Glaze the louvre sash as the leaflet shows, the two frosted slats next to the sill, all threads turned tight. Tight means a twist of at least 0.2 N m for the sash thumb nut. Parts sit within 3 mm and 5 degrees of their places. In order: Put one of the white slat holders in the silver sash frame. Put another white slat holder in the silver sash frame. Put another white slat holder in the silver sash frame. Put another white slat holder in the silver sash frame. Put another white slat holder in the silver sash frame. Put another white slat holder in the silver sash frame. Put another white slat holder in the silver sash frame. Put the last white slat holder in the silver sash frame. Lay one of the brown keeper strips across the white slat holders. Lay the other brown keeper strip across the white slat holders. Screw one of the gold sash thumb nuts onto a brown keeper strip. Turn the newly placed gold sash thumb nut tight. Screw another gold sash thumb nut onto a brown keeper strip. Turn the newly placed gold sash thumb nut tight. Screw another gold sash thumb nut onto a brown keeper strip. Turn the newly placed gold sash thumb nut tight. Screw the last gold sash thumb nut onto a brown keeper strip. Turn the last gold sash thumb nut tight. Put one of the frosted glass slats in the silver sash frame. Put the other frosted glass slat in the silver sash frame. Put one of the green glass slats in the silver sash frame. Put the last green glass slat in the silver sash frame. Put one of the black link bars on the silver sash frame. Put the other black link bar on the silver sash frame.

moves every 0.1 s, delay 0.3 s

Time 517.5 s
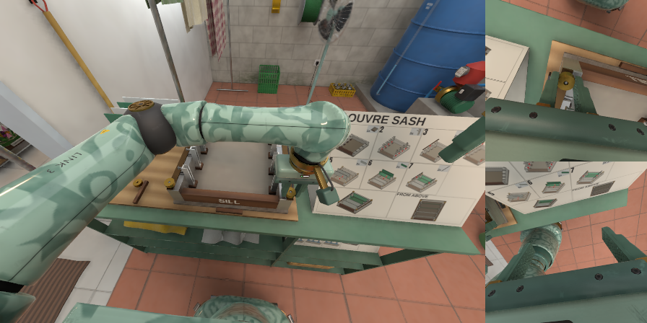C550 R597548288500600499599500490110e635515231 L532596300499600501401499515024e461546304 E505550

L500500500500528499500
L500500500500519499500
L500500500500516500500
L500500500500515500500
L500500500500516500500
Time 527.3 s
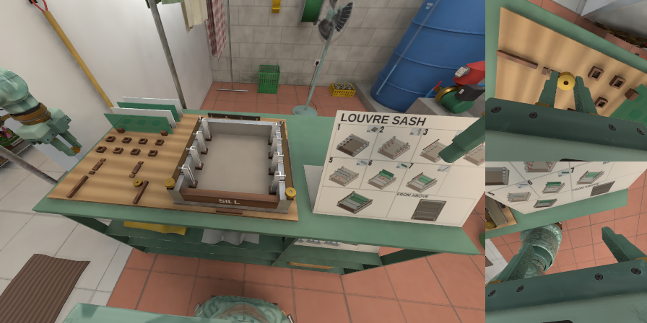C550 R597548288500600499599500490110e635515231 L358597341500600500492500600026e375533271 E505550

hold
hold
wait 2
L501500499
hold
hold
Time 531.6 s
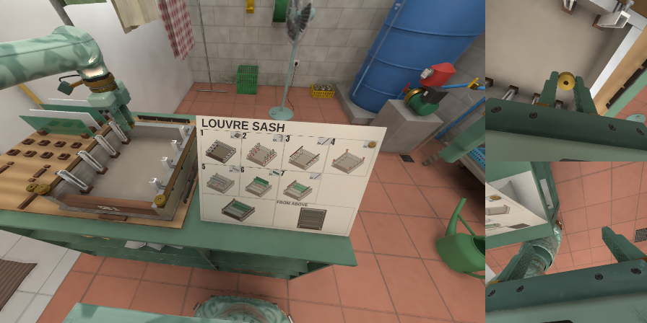C550 R597548288500600499599500490110e635515231 L409585357500600499493501600026e389524287 E505550

L560500518501501499500
L557502518
L552504516
L537509511
L520512506
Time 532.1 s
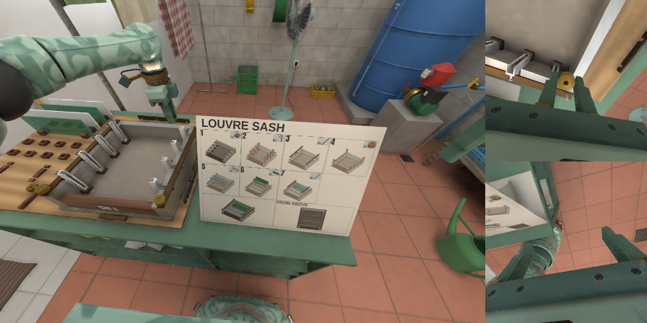C550 R597548288500600499599500490110e635515231 L445586369500600499495501600026e417525303 E505550

L507508503
hold
hold
hold
hold
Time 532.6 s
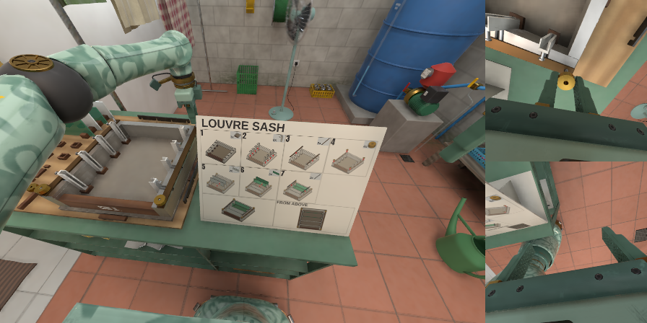C550 R597548288500600499599500490110e635515231 L456590373500600499495501600026e429529306 E505550

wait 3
L499500500
L498501500
L499503500
L499504499
L500504499
L499504500
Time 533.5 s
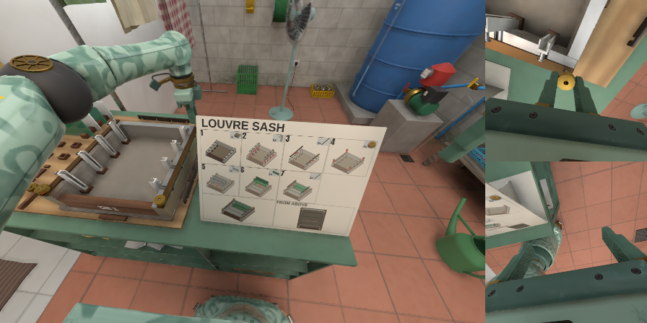C550 R597548288500600499599500490110e635515231 L455591373500600500495500600026e429529306 E505550

L500504500
L500504499
L500506500
L500504500
L500502500
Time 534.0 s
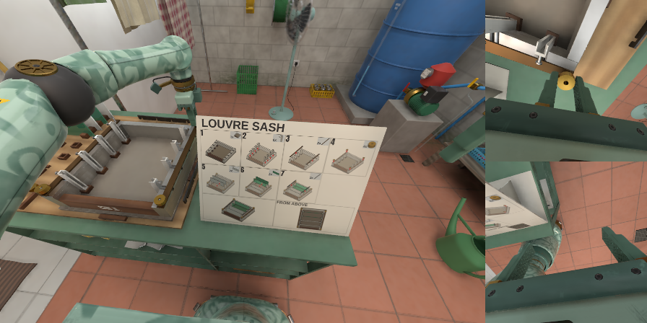C550 R597548288500600499599500490110e635515231 L455593373500600500495500600026e429531306 E505550

L499501500500500500500
hold
L500499500
hold
L500499500500513500500
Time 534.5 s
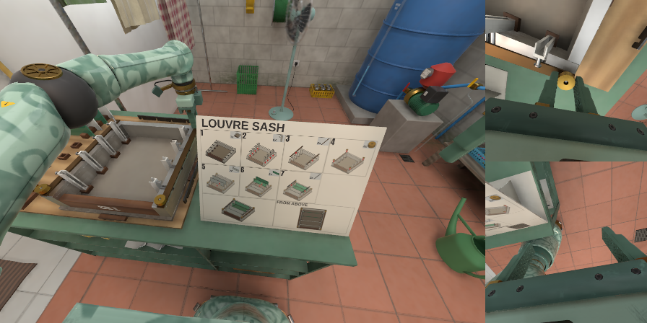C550 R597548288500600499599500490110e635515231 L455595373500600499495501600026e429532306 E505550

L500499500500536500500e502500499
L499499500501551500500
L499499500501555500500
L499499500501556501500
L499500500501556501500
L500500500501556500500
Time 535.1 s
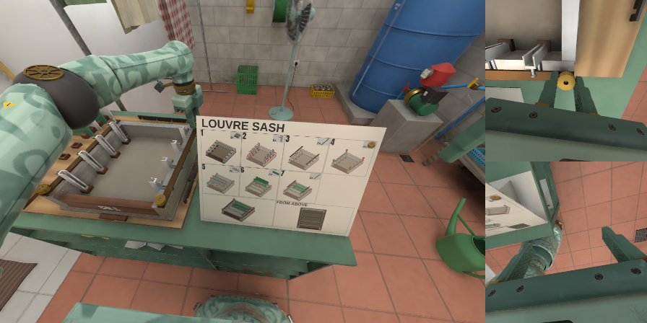C550 R597548288500600499599500490110e635515231 L455596373500600499549501587026e429533306 E505550

L500500500500556500500
L499500500500556500500e499503500
L499500500501556500500
L499500500501556500500
L499500500501556500500
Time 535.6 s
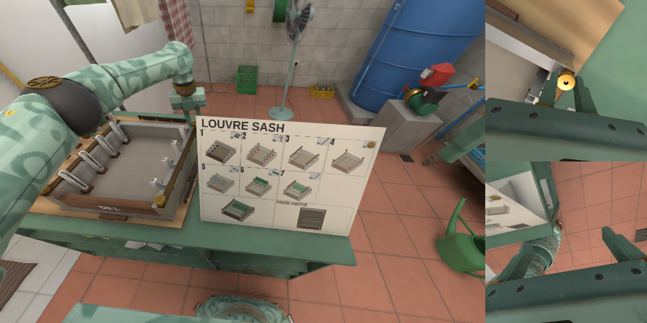C550 R597548288500600499599500490110e635515231 L455596373499600500600501509026e428536306 E505550

L499500500501556500500
L499500500501555501500
L499500500501556501500e500503499
L499500500501556500500
L499500500501556500500
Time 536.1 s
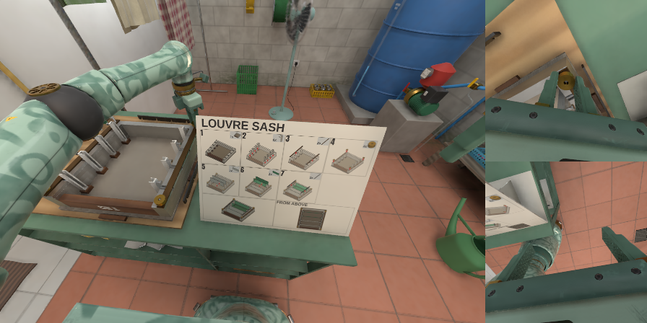C550 R597548288500600499599500490110e635515231 L455595373500600500547500412026e427540306 E505550

L499500500501556500500
L499500500501556500500
L499500500502556500500e499503500
L499501500502556500500
L499501500501556500500
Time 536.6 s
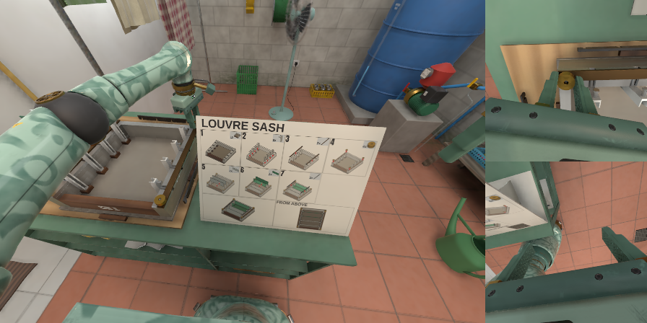C550 R597548288500600499599500490110e635515231 L455596373501600500455500411026e428542306 E505550

L500501499501556500500
L500501499501556500500
L499501499500556500500
L499501499500556500500e502501501
L499501499500543500500
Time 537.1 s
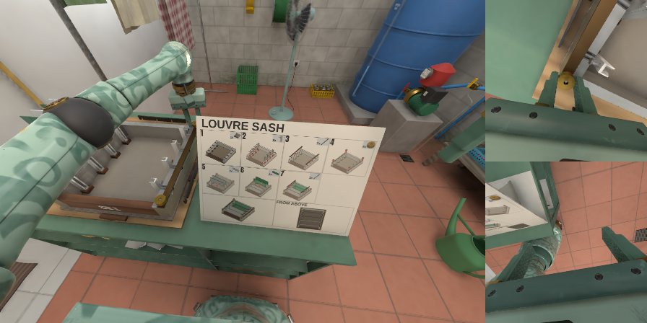C550 R597548288500600499599500490110e635515231 L455596373501600500400501507026e428545306 E505550

L500501499500521500500
hold
hold
L500501499500499500510
L500501499500499500509
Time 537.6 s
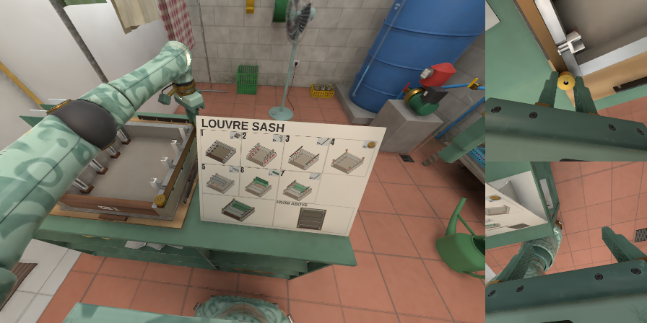C550 R597548288500600499599500490110e635515231 L455596373500600499429501571026e429545306 E505550

hold
hold
L500499499500496500500
L500499500500477500500
L500499500500456500500
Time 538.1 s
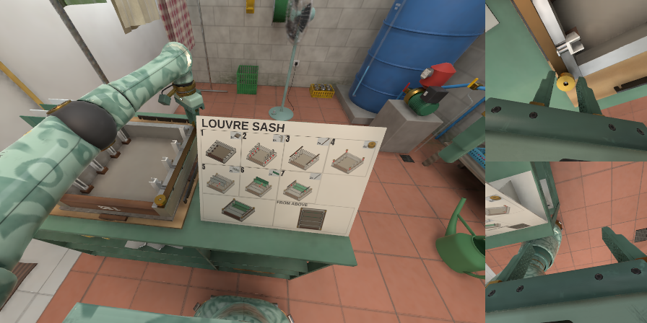C550 R597548288500600499599500490110e635515231 L455596373500600499429501571035e429545306 E505550

L500499500500446500500
L500499499500444500500
L500499499499444499500
L500499500499444499500e498493500
L500499500499445500500
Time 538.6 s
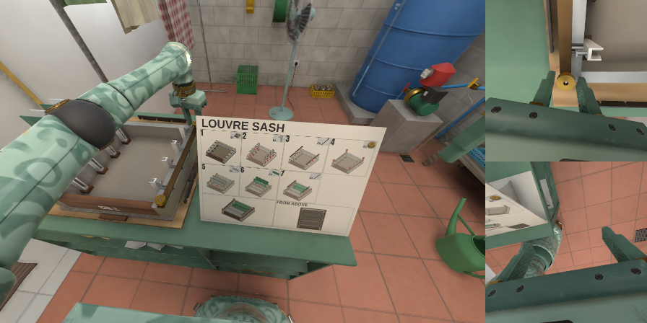C550 R597548288500600499599500490110e635515231 L455596373500600500403500523035e429545306 E505550

L500499499500445501500
L500500499500445500500
L500499500499444500500
L499499500499444500500
L500499500500445500500e499493500
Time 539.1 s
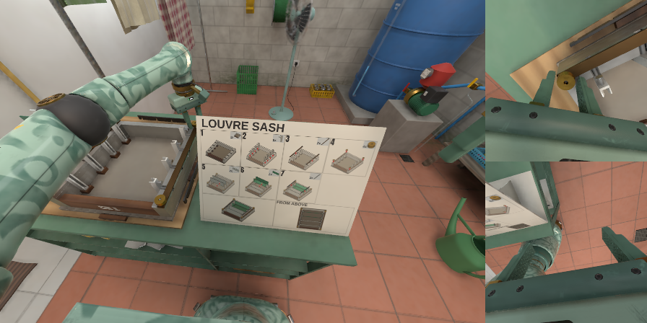C550 R597548288500600499599500490110e635515231 L455596373500600501433501426035e427542306 E505550

L500499499500445500500
L499499499500445500500
L499500499499445499500
L500499500499444499500
L500499500499444500500e503492500
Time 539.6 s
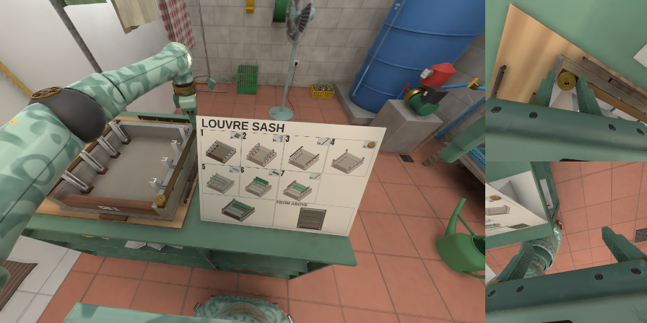C550 R597548288500600499599500490110e635515231 L455596373500600501531501405035e427540306 E505550

L500499499500445500500
L500499499500445500500
L500499499500445500500
L500499499499444500500
L500499499499444499500
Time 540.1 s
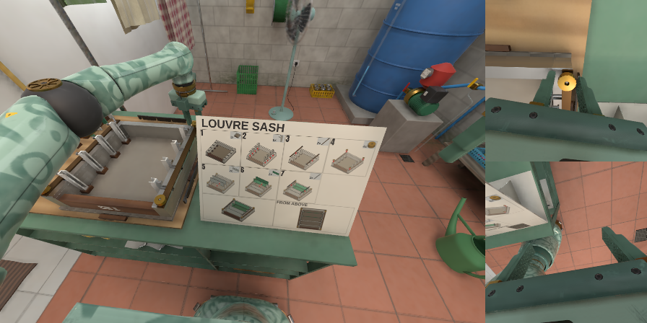C550 R597548288500600499599500490110e635515231 L455596373499600500600501491035e427536306 E505550

L500499500500445499500e502492500
L500499500500445500500
L500499499500445500500
L500499500500449500500
L499499500500468500500
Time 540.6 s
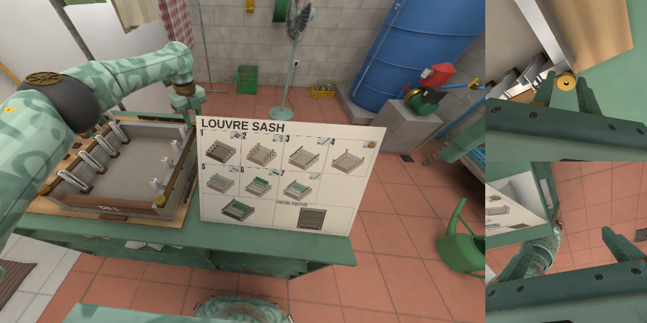C550 R597548288500600499599500490110e635515231 L455596373500600499565501576035e429534306 E505550

L500499499500489500500
hold
L500499500500500500500
hold
hold
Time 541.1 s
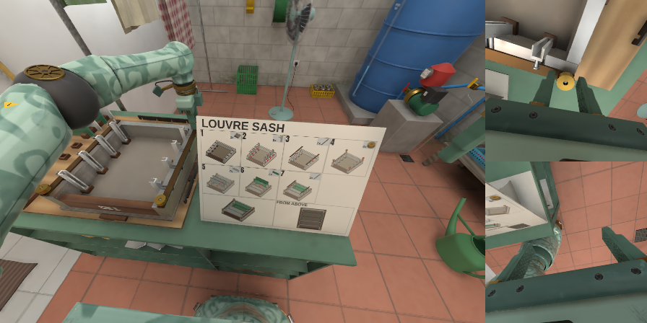C550 R597548288500600499599500490110e635515231 L455596373499600499500501600035e429532306 E505550

L500500499
hold
L500500499500500500465
hold
hold
hold
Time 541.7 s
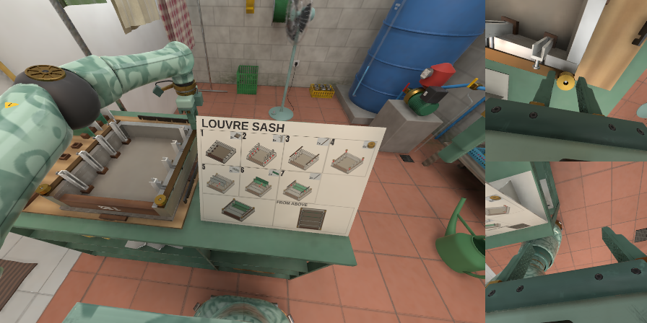C550 R597548288500600499599500490110e635515231 L455596373499600499500501600034e429532306 E505550

L499499500500513500500
L499499500500535500500
L499499500501550500500
L499499500501555500500e497502500
L499499500500555500500
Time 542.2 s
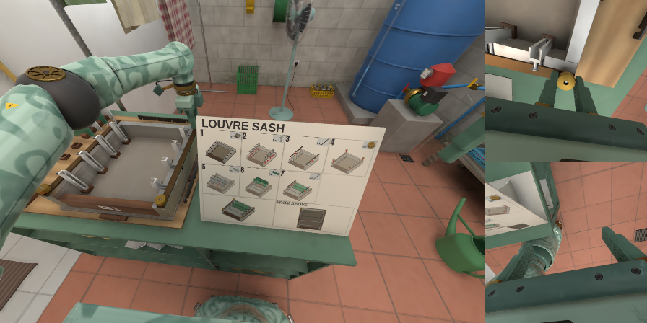C550 R597548288500600499599500490110e635515231 L455596373499600499515501599026e429533306 E505550

L499499500500556500500
L499499500501556500500
L499500500501555500500
L499500500501555500500
L499500500501555500500e498503500
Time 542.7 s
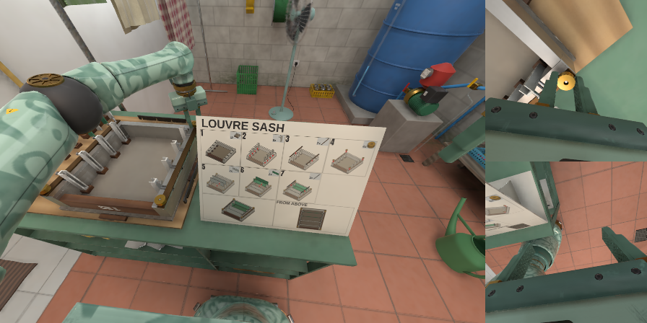C550 R597548288500600499599500490110e635515231 L455596373499600500596501527026e428536306 E505550

L499500500501556500500
L499500500501556500500
L499500500501556501500
L499500500501555501500
L499500500501555500500
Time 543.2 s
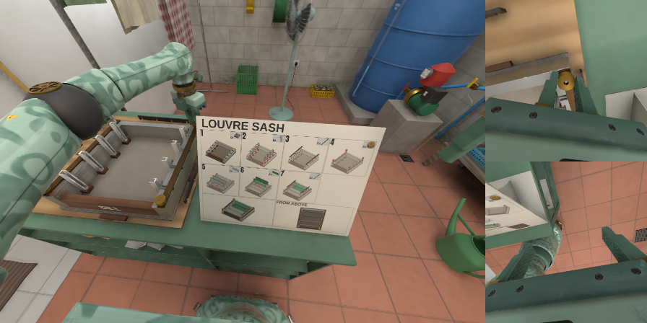C550 R597548288500600499599500490110e635515231 L455596373500600501571500429026e427539306 E505550

L499500500501556500500e499503500
L499500500501556500500
L499500500501555501500
L499500500501555500500
L500500499501556500500
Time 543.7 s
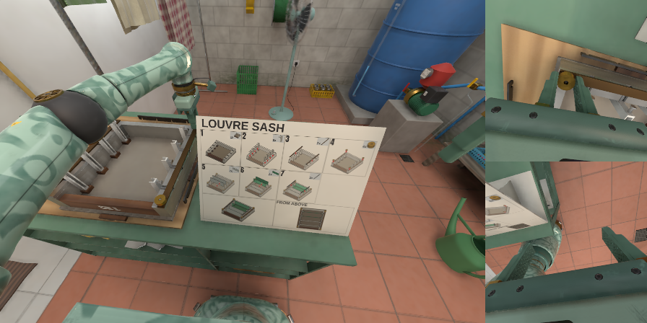C550 R597548288500600499599500490110e635515231 L455596373501600500473500404026e427541306 E505550

L500500499502556500500
L500500499501556500500e499502500
L499500499501555499500
L500501499501556499500
L500501499500556500500
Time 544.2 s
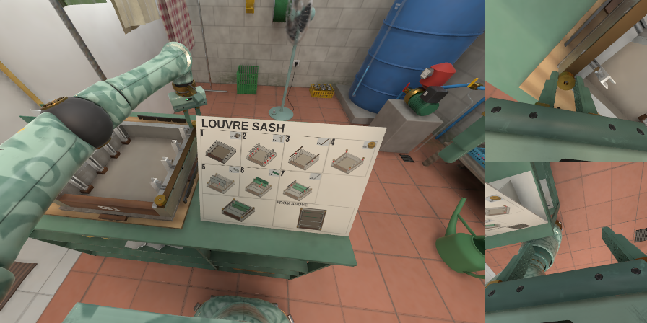C550 R597548288500600499599500490110e635515231 L455596373500600500403500476026e428544306 E505550

L500501499500555500500
L499501499500543500500
L499501499500521500500
hold
hold
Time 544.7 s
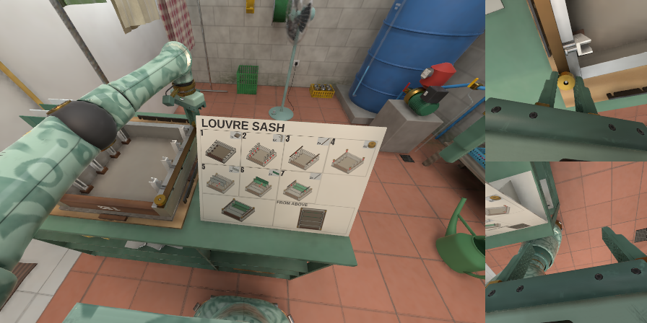C550 R597548288500600499599500490110e635515231 L455596373500600499422501563026e429545306 E505550

Re499496498 L500499500500500500500
hold
hold
hold
hold
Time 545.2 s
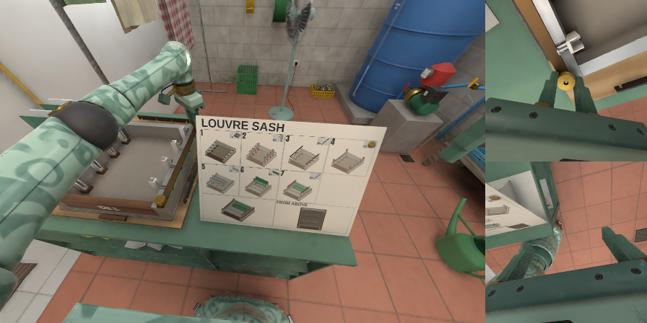C550 R597548288500600499599500490110e635514230 L455596373500600499429501571026e429546306 E505550

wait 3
L500499500500500500510
L500499500500500500509
hold
L500500499
hold
L500500499500485500500
L500500499500462500500
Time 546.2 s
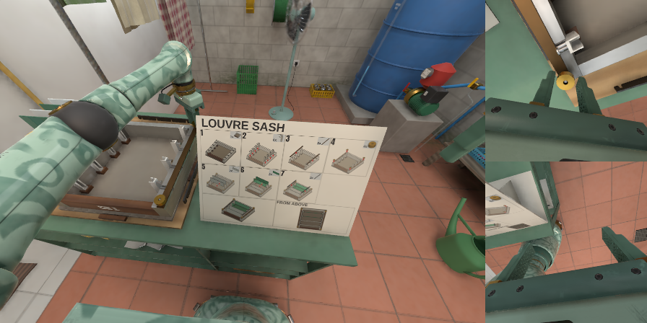C550 R597547288500600499599500490110e635514230 L455595373500600499429501571035e430546306 E505550

L500500499500448500500
L500500499500445500500
L500499500499444500500
L500499500499444500500
L500499499500444500500e496494501
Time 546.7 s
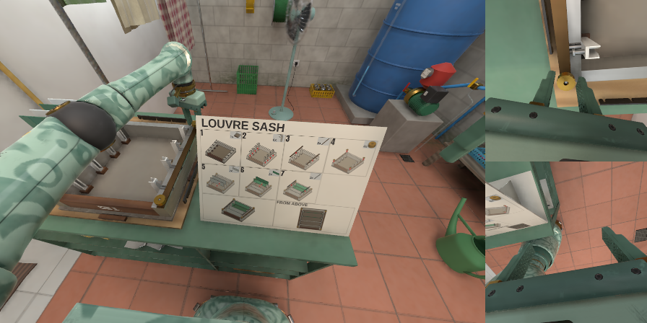C550 R597547288500600499599500490110e635514230 L455596373501600500405501530035e428546306 E505550

L500499499500445500500
L499499500499445500500
L500500500499444500500
L500500500500444500500
L500499499500445500500
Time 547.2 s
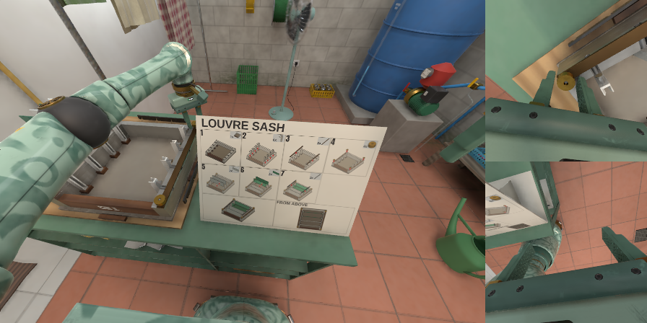C550 R597547288500600499599500490110e635514230 L455596373501600501427501432035e427543306 E505550

L499498499499445500500e499492500
L500499499499444500500
L500499500500444500500
L500499500500445499500
L499499499500445499500
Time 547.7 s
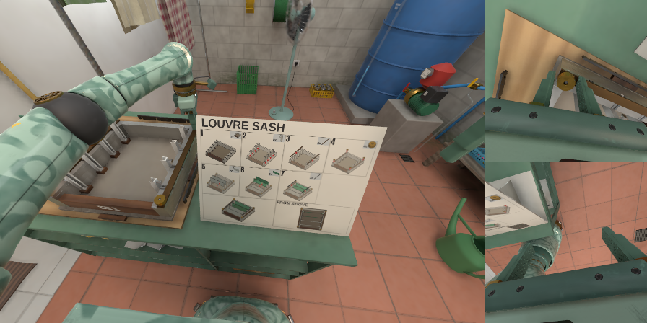C550 R597547288500600499599500490110e635514230 L455596373500600501523501403035e427541306 E505550

L499499499499445500500
L500499499499444500500e504492500
L500499500500444500500
L500499499500445500500
L500500499499445499500
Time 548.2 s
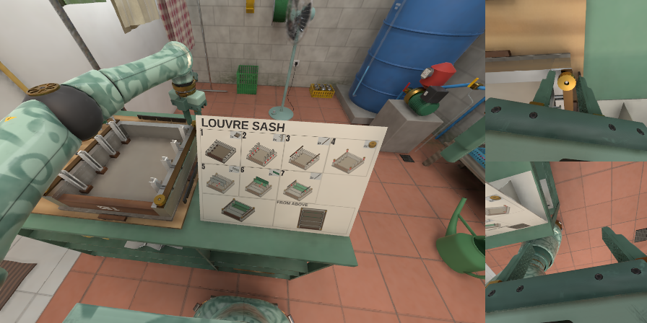C550 R597547288500600499599500490110e635514230 L455596373499600500596501473035e427538306 E505550

L500500500500445499500
L500499499500445500500e500491500
L500499499499444500500
L501498500500445500500
L500499500500459500500
